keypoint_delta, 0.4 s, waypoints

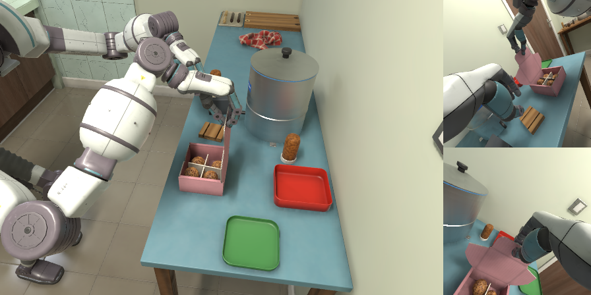R 31 514 673, 33 94 -4, 93 -34 -12, 0, tips 22 48 153, 29 67 154, 6 67 155. L -75 580 925, 26 93 -27, -63 38 68, 26, tips 21 -35 153, 30 -81 154, 6 -81 154. Base. Camera 759, 2 68 73, 100 -4 0

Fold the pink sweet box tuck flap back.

R485505502522492496521489496t502517494i500490496m500492497 L500500500t500500500i500500500m500500500 B500500500
